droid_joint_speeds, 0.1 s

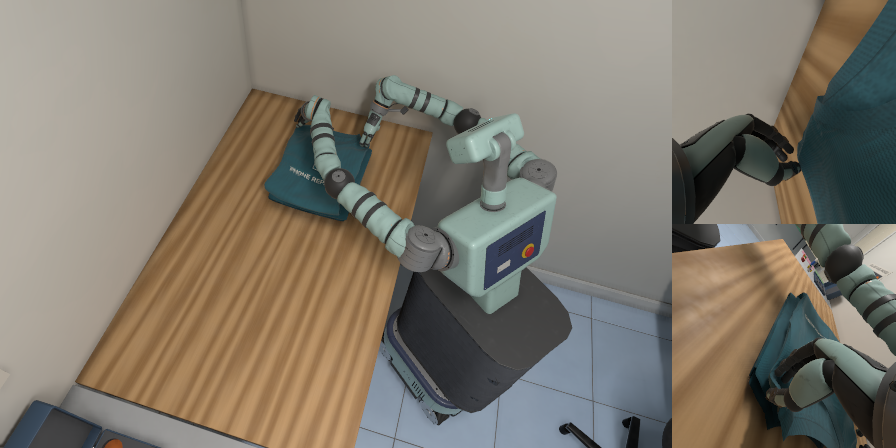R joints 105 26 -52 52 138 -102 -38, 632 41 861, 10 5 -99, -42 91 0, 18, tips 12 24 104, 18 54 105, 4 54 105. L joints 105 40 -61 43 80 -64 1, 835 205 866, 29 40 -87, -80 59 0, 12, tips 13 -27 104, 18 -52 105, 3 -51 105. Torso joints 89. Base. Camera -235 819 2061, 44 -34 -83, -55 -83 5

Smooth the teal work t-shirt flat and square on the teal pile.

[-0.01, 0.02, 0.01, 0.01, 0.01, -0.02, 0.00, 0.72, 0.000, -0.010, 0.000, -0.001, 0.011, -0.001, 0.000, 0.010, -0.001, 0.02, -0.06, 0.01, -0.12, 0.00, 0.03, -0.06, 0.75, 0.000, 0.016, -0.004, 0.000, -0.013, -0.003, 0.000, -0.016, 0.000, 0.000, 0.000, 0.000, 0.00]
